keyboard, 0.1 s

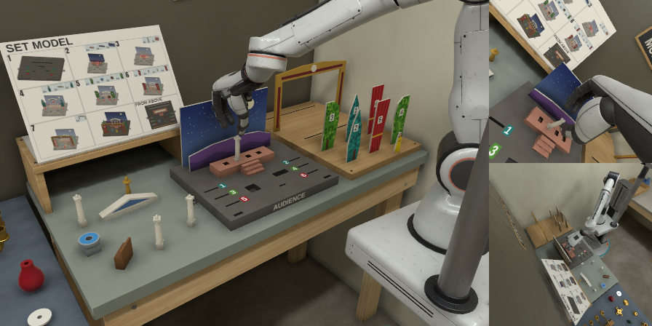R -25 461 1063, 9 96 25, -63 -14 76, 35, tips 21 38 176, 34 94 179, 9 94 178, -14 57 94, -30 55 84. Base. Camera 1436, 0 48 88, 100 -1 0

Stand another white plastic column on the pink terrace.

> a12 s24 k1 e5 j2 x1
